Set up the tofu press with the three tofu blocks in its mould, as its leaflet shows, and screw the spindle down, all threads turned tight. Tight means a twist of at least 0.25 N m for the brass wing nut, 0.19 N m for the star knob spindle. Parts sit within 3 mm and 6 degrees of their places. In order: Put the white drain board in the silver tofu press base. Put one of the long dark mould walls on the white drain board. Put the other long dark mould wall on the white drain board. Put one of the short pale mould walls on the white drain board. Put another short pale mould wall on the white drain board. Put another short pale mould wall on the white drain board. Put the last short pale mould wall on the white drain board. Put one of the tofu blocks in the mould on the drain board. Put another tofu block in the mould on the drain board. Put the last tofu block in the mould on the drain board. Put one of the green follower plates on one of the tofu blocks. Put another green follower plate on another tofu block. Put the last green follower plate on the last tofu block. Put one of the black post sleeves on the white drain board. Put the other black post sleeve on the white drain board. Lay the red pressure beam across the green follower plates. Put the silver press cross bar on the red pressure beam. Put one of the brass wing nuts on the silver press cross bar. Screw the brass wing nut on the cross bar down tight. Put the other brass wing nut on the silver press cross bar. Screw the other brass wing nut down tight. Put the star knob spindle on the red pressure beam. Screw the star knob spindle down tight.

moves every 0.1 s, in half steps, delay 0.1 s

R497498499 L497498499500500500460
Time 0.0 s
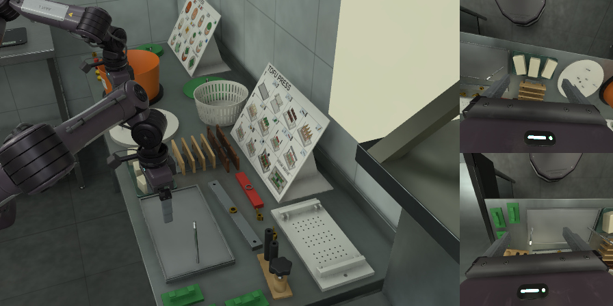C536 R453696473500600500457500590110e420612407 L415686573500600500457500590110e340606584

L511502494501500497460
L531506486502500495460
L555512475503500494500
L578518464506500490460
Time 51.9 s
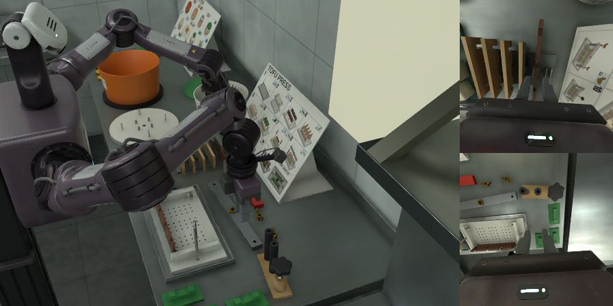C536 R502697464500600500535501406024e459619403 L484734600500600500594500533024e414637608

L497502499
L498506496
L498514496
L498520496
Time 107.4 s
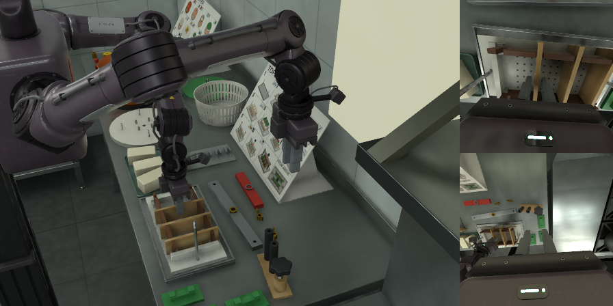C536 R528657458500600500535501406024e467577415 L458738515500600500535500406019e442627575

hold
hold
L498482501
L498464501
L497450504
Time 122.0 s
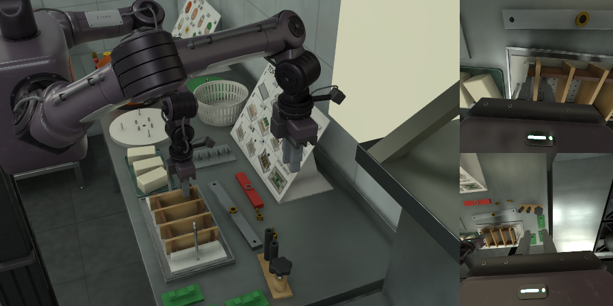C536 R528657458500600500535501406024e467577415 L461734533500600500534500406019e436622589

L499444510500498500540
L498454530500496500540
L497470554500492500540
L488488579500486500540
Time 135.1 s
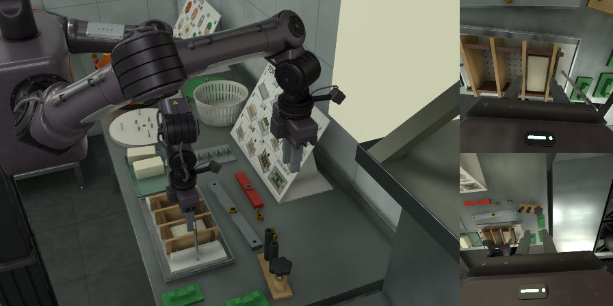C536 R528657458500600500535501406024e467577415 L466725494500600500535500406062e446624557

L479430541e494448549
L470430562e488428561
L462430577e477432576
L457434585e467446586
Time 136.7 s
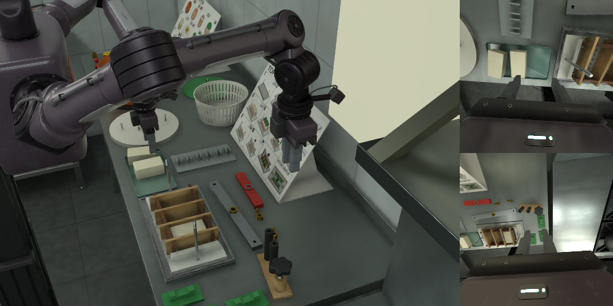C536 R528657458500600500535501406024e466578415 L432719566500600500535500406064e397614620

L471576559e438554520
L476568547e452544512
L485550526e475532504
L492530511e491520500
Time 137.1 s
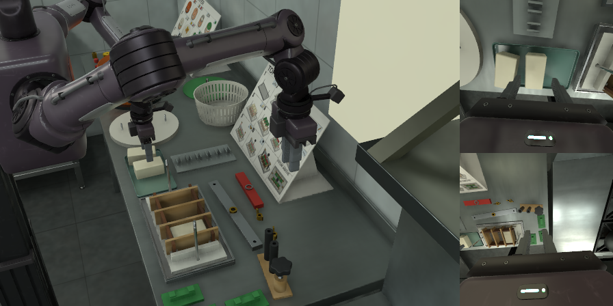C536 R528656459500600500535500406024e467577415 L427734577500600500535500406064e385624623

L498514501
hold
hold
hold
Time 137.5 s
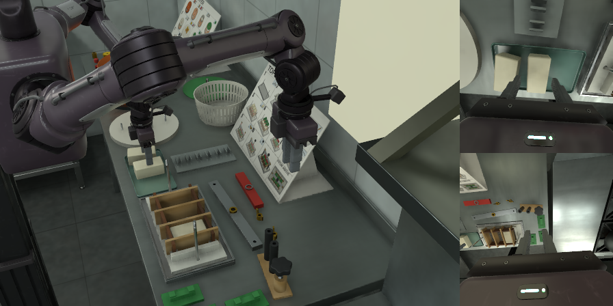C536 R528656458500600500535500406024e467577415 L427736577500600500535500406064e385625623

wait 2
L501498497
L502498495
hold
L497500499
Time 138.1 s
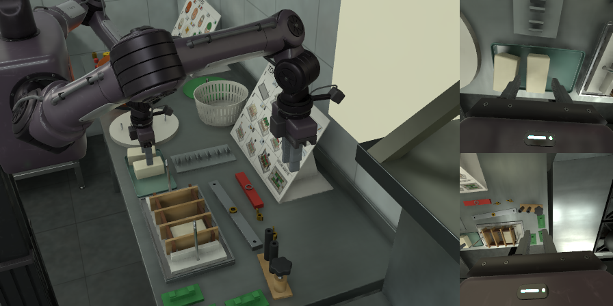C536 R528656458500600500535500406024e467577415 L427736576500600500535500406064e386625623

hold
hold
L497506499
L497516499500500500497
L497524499
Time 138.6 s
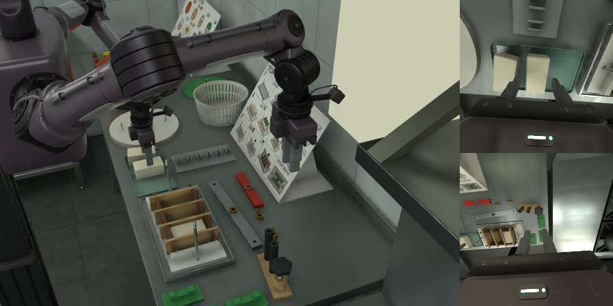C536 R528656458500600500535500406024e467577415 L427737577500600500535500406064e386626623

L497526499
L497522499
L497516499499500498497
L499508498
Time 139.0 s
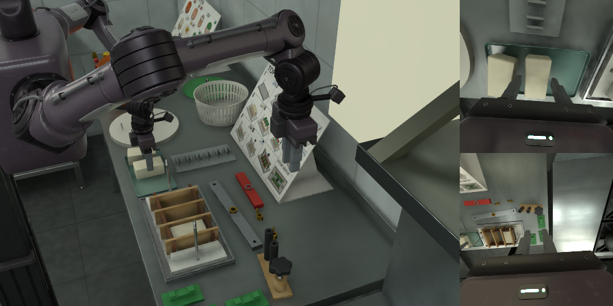C536 R528656458500600500535500406024e467577415 L427742576500600500535500406058e388629623

L497502499500500500497
hold
L497498499500500500497
hold
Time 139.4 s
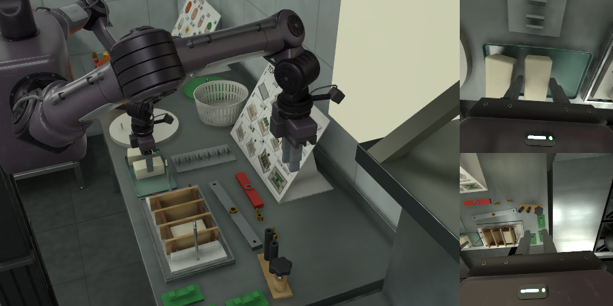C536 R528656458500600500535500406024e467577415 L427743576500600500535500406052e388629623

L498498501500500500497
hold
L500500500500500500497
hold
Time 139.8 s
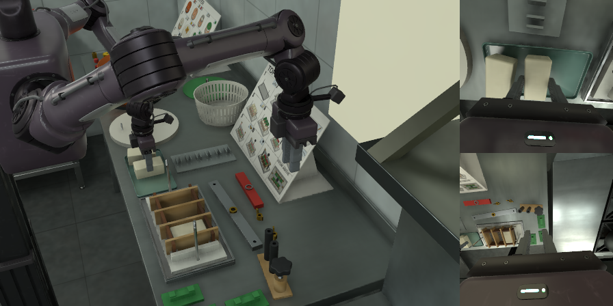C536 R528656458500600500535500406024e467577415 L427743576500600500535500406049e388629623

hold
L497498499500500500497
hold
hold
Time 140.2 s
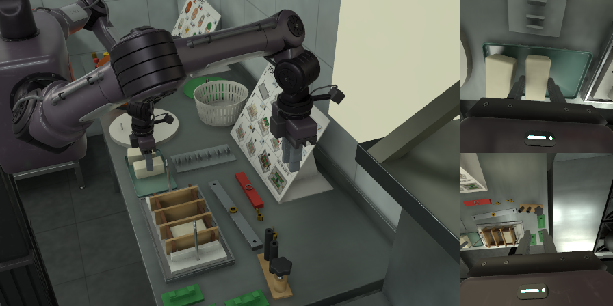C536 R528656458500600500535500406024e467577415 L427743576500600500535500406045e388629623

L497500499502500499497
hold
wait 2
L497500499500500500497
L497500499500500500496
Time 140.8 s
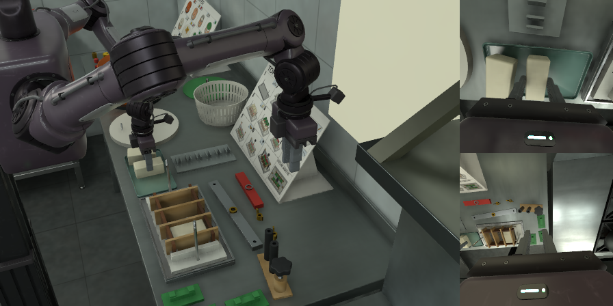C536 R528656458500600500535500406024e467577415 L427743576500600500535500406042e388629622

hold
hold
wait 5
L497490499
L497478499
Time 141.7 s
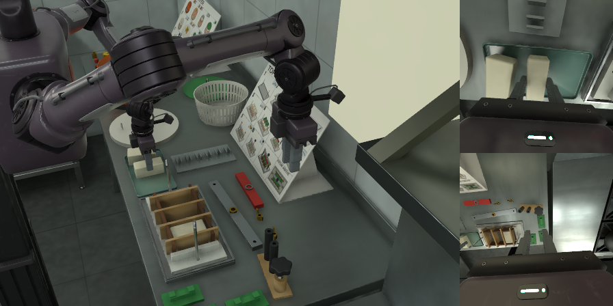C536 R528657458500600500535500406024e467577415 L427742576500600500535500406040e388629623

L501464497
L503452494
L507440483
L513430473
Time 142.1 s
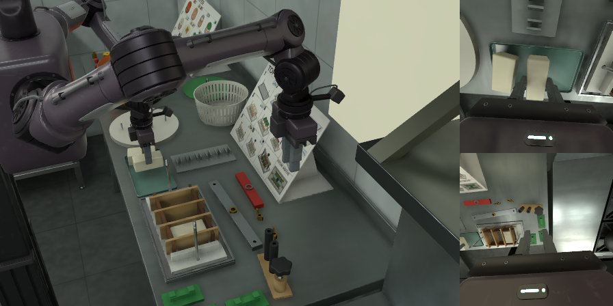C536 R528656458500600500535500406024e467577415 L428732575500600500535500406040e386625623

L517422464e530470497
L519416460e538464495
L520414457500500500500e542466489
L520414457e544462485
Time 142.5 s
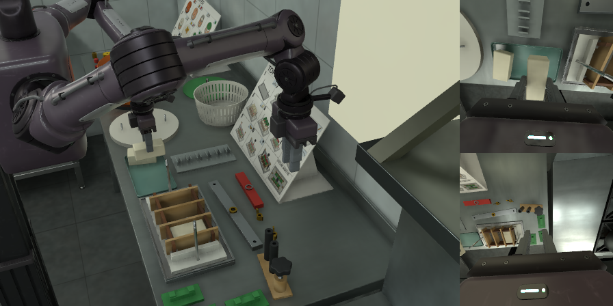C536 R528657458500600500535500406024e467577415 L432714566500600500535500406040e393618622

L518414458e545440482
L519416456e547416474
L523430446e557416462
L528448439e564436454
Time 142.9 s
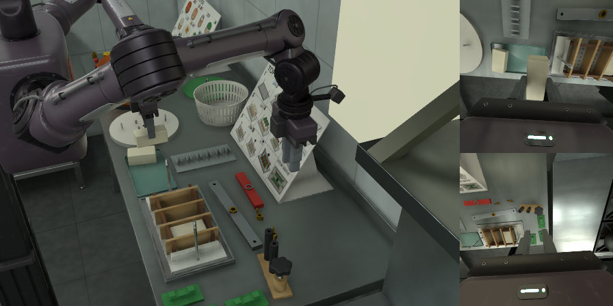C536 R528656458500600500535500406024e467577415 L437697556500600500535500406040e403602616

L535470426e574464448
L538488418e581486440
L540498415e582496433
L541504416e575502429
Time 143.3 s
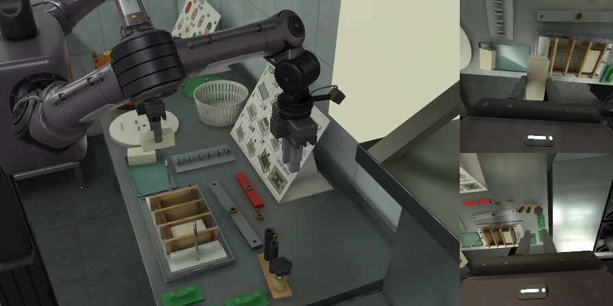C536 R528657458500600500535500406024e467577415 L446693539500600501535501406040e421597602

L537518421e567514432
L533534427e560526435
L529550436e552534437
L526562443e546542438
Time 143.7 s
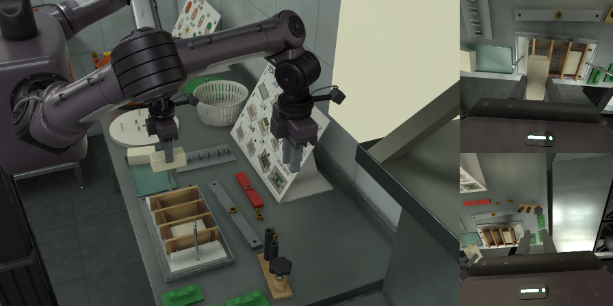C536 R528657458500600500535501406024e467577415 L454701522500600501535501406040e435602586

L524568444e541550441
L525568445e535546438
L520558457
L515546469e515542469
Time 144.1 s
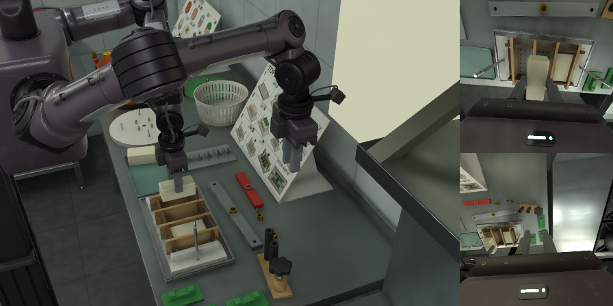C536 R528657458500600500535501406024e467577415 L460716510500600500535501406040e443612573

L506534485e508538485
L499524498
L496516502
L496510502
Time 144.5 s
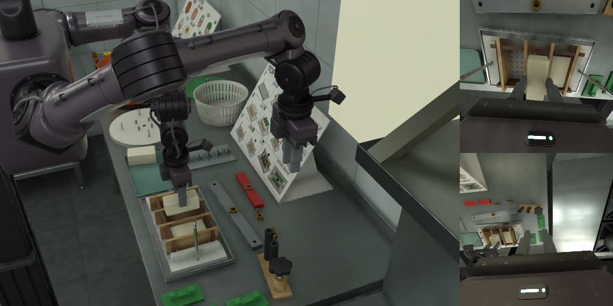C536 R528656458500600500535501406024e467577415 L461722508500600500535500406040e444618570

L498506501
hold
hold
hold
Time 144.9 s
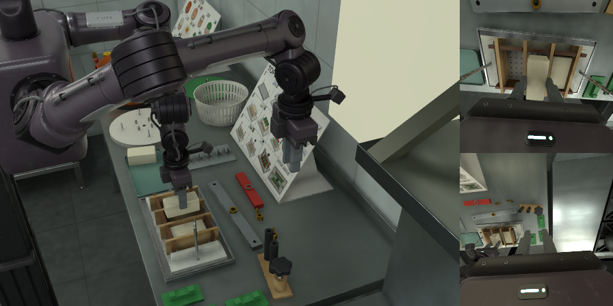C536 R528657458500600500535501406024e467577415 L461723508500600500535500406040e444618570

L496496502
hold
L496496502
L496496505
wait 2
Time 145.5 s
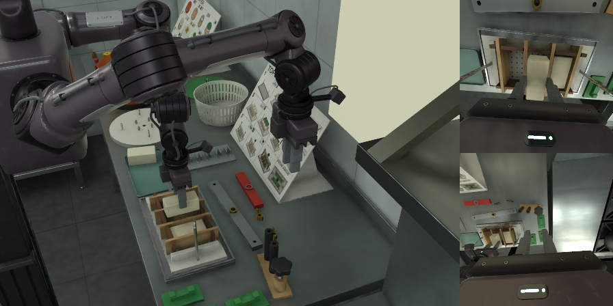C536 R528657458500600500535501406024e467577415 L461723508500600500535500406040e444618571

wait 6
L497498499
L496500497
L496502497
L497504499
L498506501
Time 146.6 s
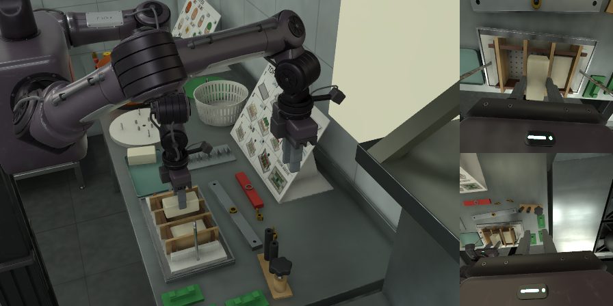C536 R528657458500600500535501406024e467577415 L461724507500600500535500406040e444619570

L497508504
L496508502
L496508502
L497508499
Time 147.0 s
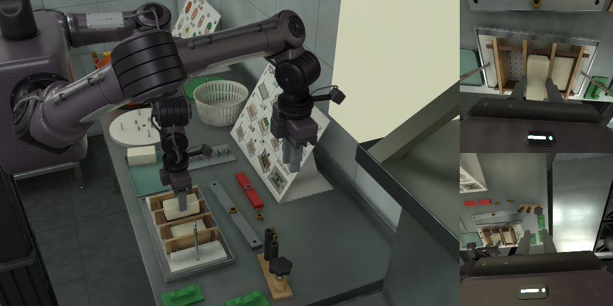C536 R528657458500600500535501406024e467577415 L461726508500600500535500406040e444620570

L498508501
L496506502
L496506502
L496508502
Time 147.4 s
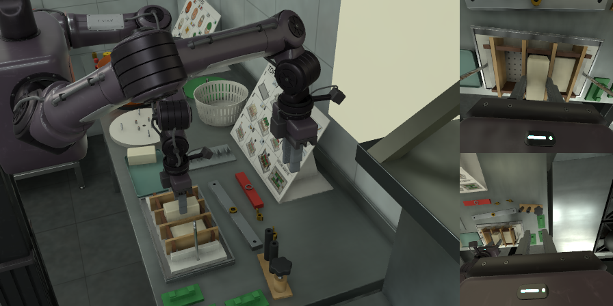C536 R528657458500600500535501406024e467577415 L461728507500600500535500406040e444622569

L498508501
L498508501
L496508500
L496508500
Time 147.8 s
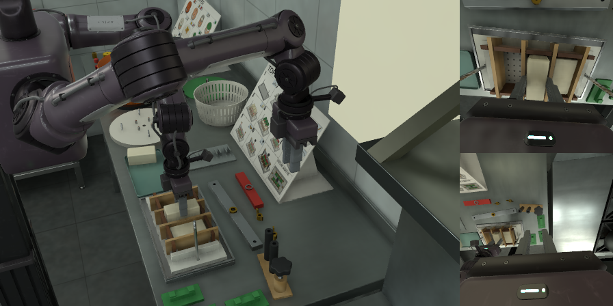C536 R528657458500600500535501406024e467577415 L461731508500600500535500406040e444623569

L498508501
L498506501
hold
hold
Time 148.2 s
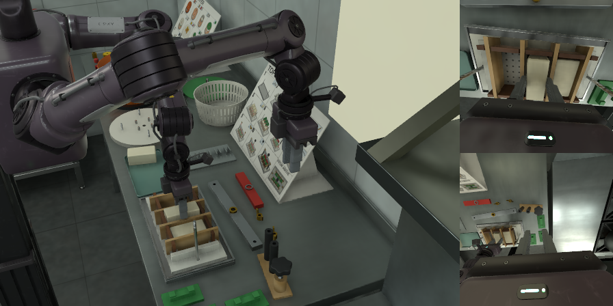C536 R528657458500600500535501406024e467577415 L461732507500600500535500406040e444624568

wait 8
L496498502500500500516
hold
hold
hold
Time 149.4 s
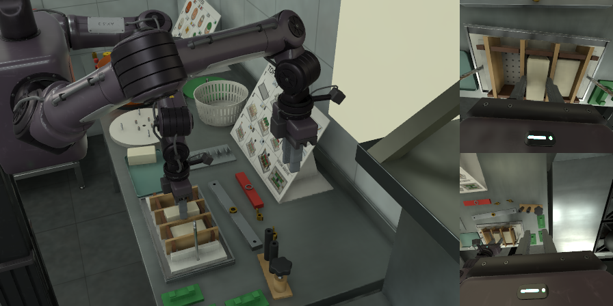C536 R528657458500600500535501406024e467577415 L461732508500600500535500406047e444624568

hold
hold
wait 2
L498482501
L496462502500500500508
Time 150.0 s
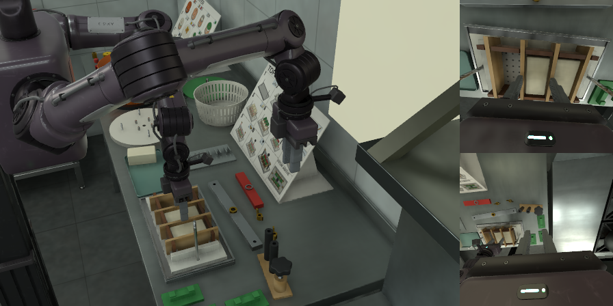C536 R528657458500600500535501406024e467577415 L460732508500600500535500406056e444623569

L495442507
L490428515
L483420532500502500500
L473420551500504500500
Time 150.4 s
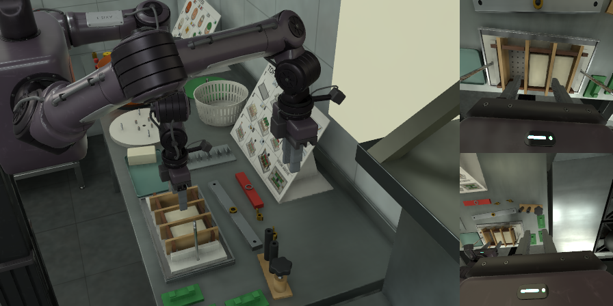C536 R528657458500600500535501406024e467577415 L460718510500600500535500406064e442614575

L463434570498504501500
L456452583498506501500e452458579
L451474595500506500500e441468584
L449492603500506500500
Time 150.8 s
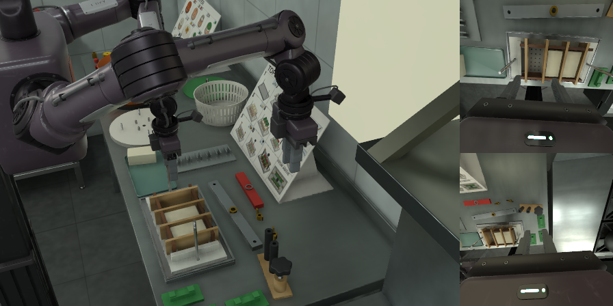C536 R528656458500600500535501406024e467577415 L452705526500600499531499405064e431605594

L447500604501506502500
L447500604501506502500
L446500607500508500500
L448500606500508500500
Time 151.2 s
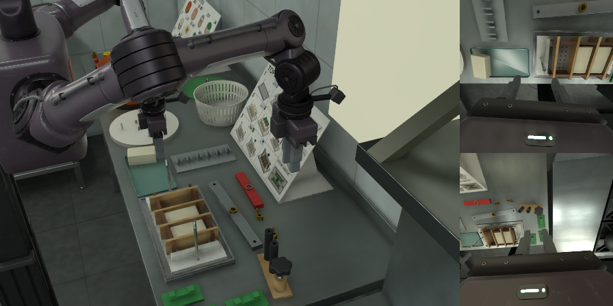C536 R528657458500600500535501406024e467577415 L441705549500600499526499403064e410605613

L448512601500506500500e385508553
L451526595502504499500e390522541
L456548587502504499500e399546532
L458566582500506500500e407562521
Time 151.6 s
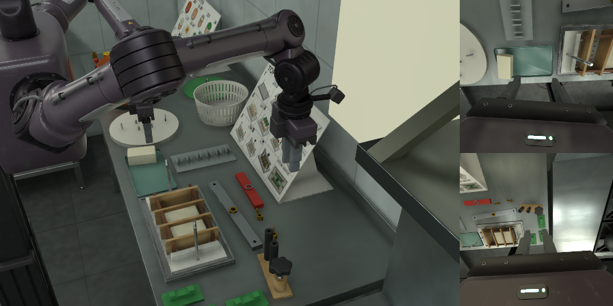C536 R528656458500600500535501406024e467577415 L430709571501600499522499402064e384611624

L459574579501506502500e413556511
L461576576e427546503
L468570563502504499500
L473562551
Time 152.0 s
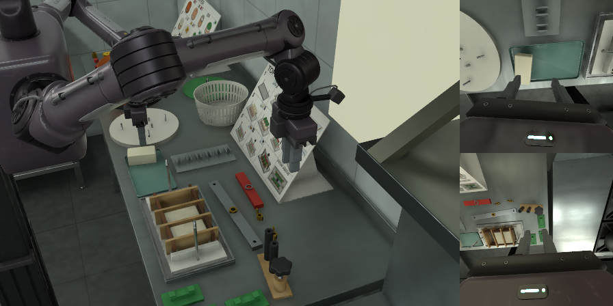C536 R528656458500600500535500406024e467577415 L422726589499600499519499402064e367621625

L485546531e486518499
L492530511500502500500e498514501
L496514502e505506502
Le507502501
